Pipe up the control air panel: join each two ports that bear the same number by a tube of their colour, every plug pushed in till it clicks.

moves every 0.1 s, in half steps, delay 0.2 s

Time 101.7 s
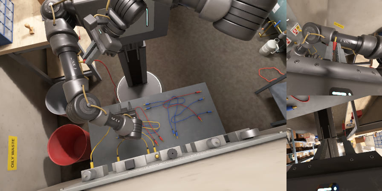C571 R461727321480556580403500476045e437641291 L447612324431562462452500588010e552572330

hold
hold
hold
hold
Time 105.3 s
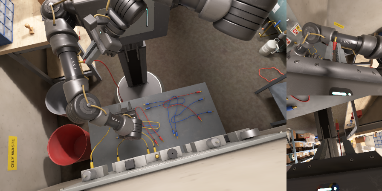C571 R461727321480556580403500476045e437641291 L447612324431562462452500588010e552572330

hold
hold
hold
hold
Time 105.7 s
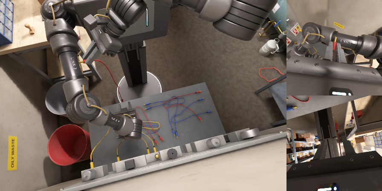C571 R461727321480556580403500476045e437641291 L447612324431562462452500588010e552572330

hold
hold
hold
hold
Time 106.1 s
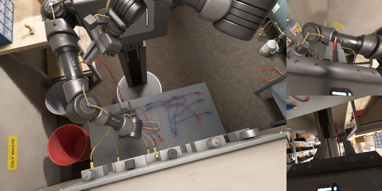C571 R461727321480556580403500476045e437641291 L447612324431562462452500588010e552572330

hold
hold
hold
R491526511494500498500
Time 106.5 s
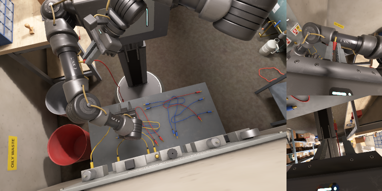C571 R461727321480556580403500476045e437641291 L447612324431562462452500588010e552572330

R480550523488500497500
R475562539488500497500
R477554542492500497500
R486542541496500499500
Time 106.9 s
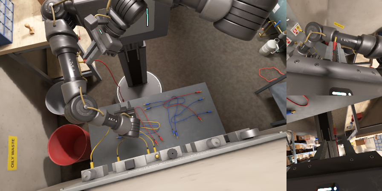C571 R459733324481560578403500476045e434644291 L447612324431562462452500588010e552572330

R491530532
R498516518
hold
hold
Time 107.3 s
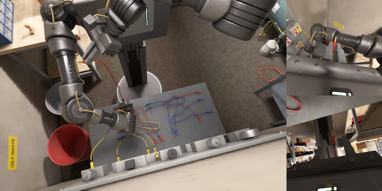C571 R456740331481562576403500476045e428651291 L447612324431562462452500588010e552572330

R498498499500500500460
R498498499500500500460
R500500500500500500460
R502500501500500500472
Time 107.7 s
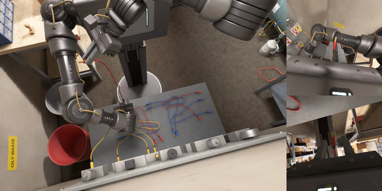C571 R456741331481562576403500476035e427651292 L447612324431562462452500588010e552572330

hold
hold
R494498498499500497500 L503500499
R475492491498504489500 L517506496506496499500
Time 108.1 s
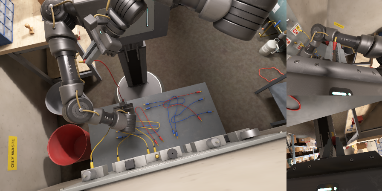C571 R456741331481562576403500476010e427651292 L447612324431562462452500588010e552572330

R450484482494508480500 L534514491514494497500
R424478470492510471500e358462477 L553522484519490496500
R410476458490508467500 L563530477519488496500
R407480442487506468500 L569540471517486496500
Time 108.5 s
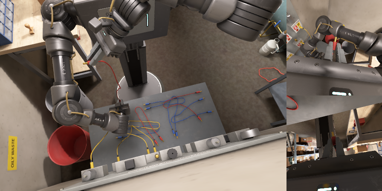C571 R452739330486564575403505478010e418650290 L450613323432563463450497587010e554573330

R413486429484504470500 L571546465513486499500
R421496413482498476500 L568552458506484499500
R432504403478494483500 L563556455496484499500
R446508396474492488500 L559566450489482498500
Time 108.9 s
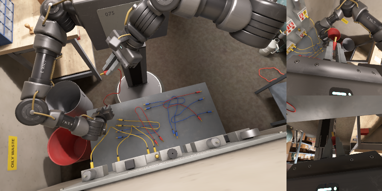C571 R435736320504572570405524481010e391641289 L462620317436569465443489581010e565580329

R459506395469494489500 L556572446488480497500
R477502407466498490500 L550574449492480495500
R494494422464504489500 L546572456494480494500
R510486440463510488500 L539570461498482492500
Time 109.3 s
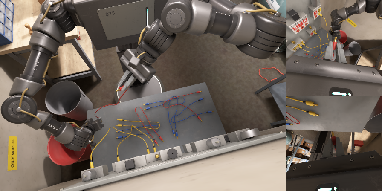C571 R424737301509581558408530473010e383635290 L473632308441567455434493575010e573589328

R522480455463514488500 L536568466501482491500e502516497
R536476464461516487500 L534564470504482491500e500500500
R541474470462518485500 L533560471505482492500e498500499
R547476471464518486500 L532554473507486493500
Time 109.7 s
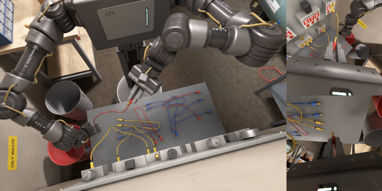C571 R425734287519593533409529471010e373631293 L482647299452570447424498565010e575597327

R551480469464518486500 L530552472509486494500
R557486468464516486500 L533546471508486495500
R558488466465516484500 L533542471506488499500
R563490462463516483500 L533536471504488501500
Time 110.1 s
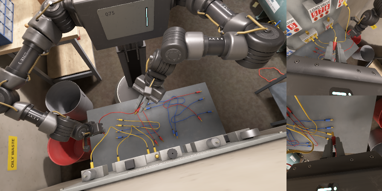C571 R433730282528595510408530474010e366630296 L487657294460574446419498558010e575599326

R566492461464516482500 L533530471504490501500
R573496461464514482500 L531524470503490502500
R575498458466514483500 L532522469504490505500
R578500453466516483500 L532520469504490505500
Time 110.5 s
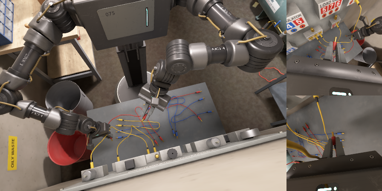C571 R446728274539590481409534476010e365634297 L494664288465576446414497551010e578606327

R576502449467516481500 L533518471504492505500
R567500448472512484500e537542495 L527514477502494504500e522530510
R549500453479508489500e532528495 L520510484501496503500
R530498469487504494500 L511506490
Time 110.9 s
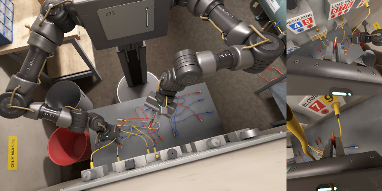C571 R460728265545579458411539477010e370643296 L500668282466577446411493546010e583611329

R510502488
hold
hold
hold
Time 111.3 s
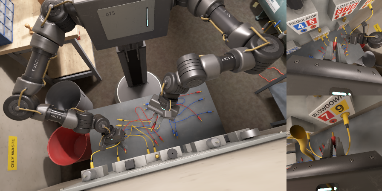C571 R465728259546574451411540477010e375646295 L502670280466576445411492544010e585614330

L500498500502500501500
hold
hold
hold
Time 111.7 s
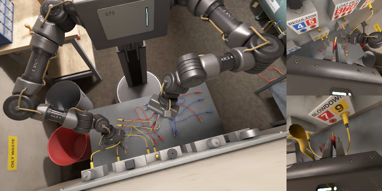C571 R465728259547574451412540477010e375647295 L502669280465576446411491544010e585614330

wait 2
R496500483
R493498467
R496498462
R502498468
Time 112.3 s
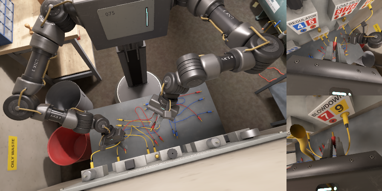C571 R465728259547574451412540477010e375646295 L502669280465576446411491544010e585614330

R507500478
R505500484
R504500486498502499500
R504498483
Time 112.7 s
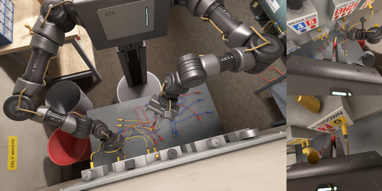C571 R465728252547574452412540477010e376646295 L502669280465577446411491544010e585614330

R505500477498502499500
R507500471496502499500e514494493 L501502498
R507500467e516498494
R507500464496504499500e515502495
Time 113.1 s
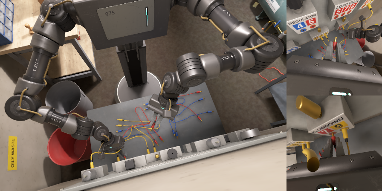C571 R465728250547574451412541477010e377646294 L501669280465576446411491544010e585614330

R508500458494504498500e515502495
R508500455494506498500e515502495
R507500457494506498500
R508500455
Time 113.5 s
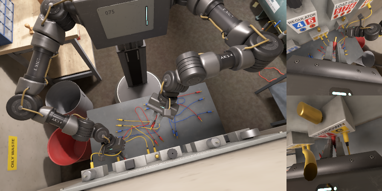C571 R466728248546573450412540477010e379646294 L501669281465576445411491544010e585614330

R506500454492506497500
hold
R507500452
R508500455
R505500470494504498500
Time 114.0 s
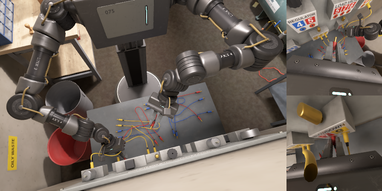C571 R466728248547573451412540477010e379646294 L501669282465576445411491544010e585614330

R503500485497502501500
R501500496500500500500
R501500503
R499500504500500500500 L498500499
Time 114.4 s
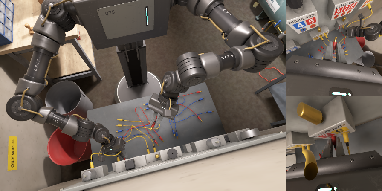C571 R466728248546574451411540477010e379646294 L502669280465576445411491544010e586614330

hold
hold
hold
hold
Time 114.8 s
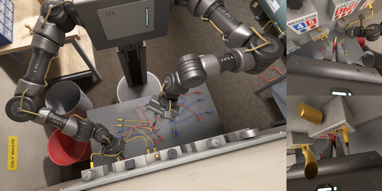C571 R466728248546574451411540477010e378646294 L502669280465577446411491544010e585614329

R499500504500500500510
R499500504500500500508
hold
L502500501
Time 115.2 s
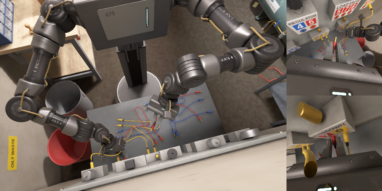C571 R466728248546574451411540477014e378646294 L501669280465576446411491544010e585614329

R498496503 L502500501502498501500
R487480516 L502506497507492507500
R478462534501498498500 L502510494514484516500
R474458566502496497500e448472514 L497516491519480522500
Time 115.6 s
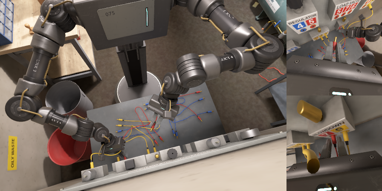C571 R465728249546574451411540477018e378646294 L502669280465577446410490544010e585614330

R478464593503494495506e446484520 L490518489521478523500
R484476613504492493500e446494525 L480520482524482522500
R486480617503490492500e448504528 L472524477525484521500
R480484616502486494500 L460526469526488519500
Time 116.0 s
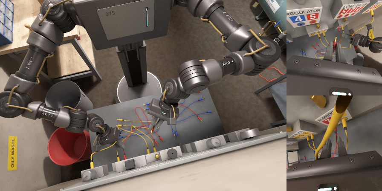C571 R461720262549573453413542475020e369642296 L501672278462578451408474529010e586618330

R465484609499482497500 L451528466526488519500
R441480595495474504500 L444528466523486520500
R416478574492470509500 L440524468519482519500
R398476543486464515500 L436520473511474517500
